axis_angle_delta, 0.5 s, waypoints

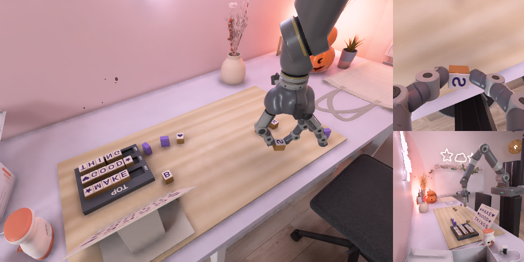R 444 -217 94, -2 -4 -100, -59 -81 4, 24, tips 0 -24 176, 30 107 170, 0 24 178, -30 107 170. Base. Camera 244 214 510, 61 -44 -66, -62 -78 -5

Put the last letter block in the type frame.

position: 5.5 6.1 0.5; rotation: -0.02 0.01 1.00 49.1; gripper: 1.0; thumb: 0.0 0.4 -0.1; index: 0.0 0.0 0.0; middle: 0.0 -0.5 -0.2; ring: 0.0 0.1 0.0
base: 0.0 0.0 0.0
